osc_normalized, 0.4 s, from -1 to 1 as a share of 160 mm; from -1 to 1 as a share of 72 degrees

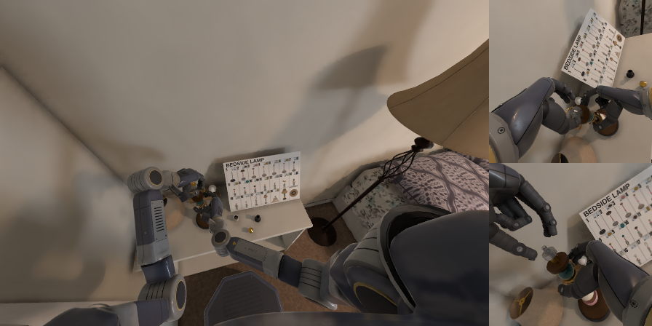R 477 96 223, 58 69 -42, 76 -64 0, 59, tips 16 10 125, 23 84 125, 6 83 125, -10 41 66, -21 40 59. L 483 99 319, 0 0 -100, -72 69 0, 38, tips 15 -20 124, 24 -72 125, 6 -73 125, -10 -40 66, -22 -39 59. Base. Camera 108 -17 901, 62 -15 -77, -23 -97 0

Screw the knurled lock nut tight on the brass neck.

[0.000, 0.000, 0.000, 0.000, 0.000, 0.000, -0.21, 0.000, 0.000, 0.000, 0.000, 0.000, 0.000, 0.000, 0.000, 0.000, 0.000, 0.000, 0.000, 0.000, 0.000, 0.000, 0.000, 0.003, 0.025, -0.003, -0.004, 0.164, 0.20, 0.000, 0.000, 0.000, 0.000, 0.000, 0.000, 0.000, 0.000, 0.000, 0.000, 0.000, 0.000, 0.000, 0.000, 0.000, 0.000, 0.000, 0.000]
